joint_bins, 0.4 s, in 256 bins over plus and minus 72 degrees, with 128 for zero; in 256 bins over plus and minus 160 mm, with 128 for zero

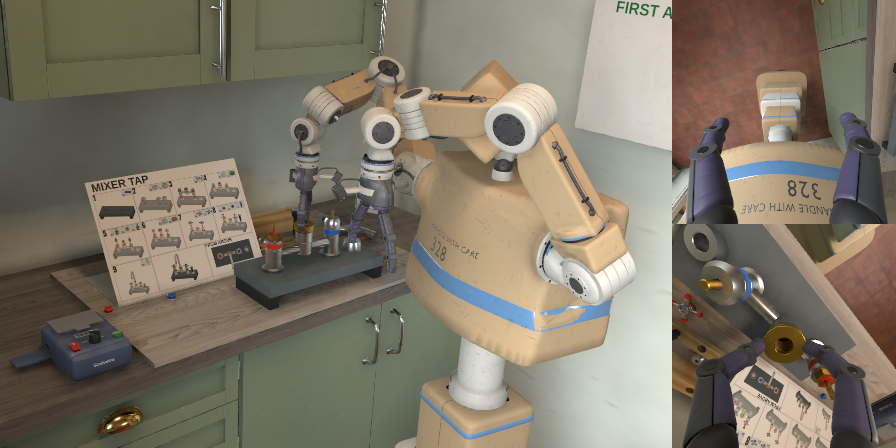R joints 22 129 -19 131 -70 30 67, 196 -498 184, 1 0 -100, 57 82 0, 41, tips 0 -29 145, 0 29 146. L joints 156 -15 -114 83 -46 67 -67, 284 -33 307, 0 0 -100, 0 -100 0, 126, tips 0 75 146, 0 -74 147. Torso joints 550. Base. Camera 994 1107 864, -45 -82 -35, -88 47 6

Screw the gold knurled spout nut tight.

128 130 125 129 132 127 208 53 128 128 128 128 128 128 128 128 128 129 128 127 128 255 128 128 128 128 128 128 129 128 128 128
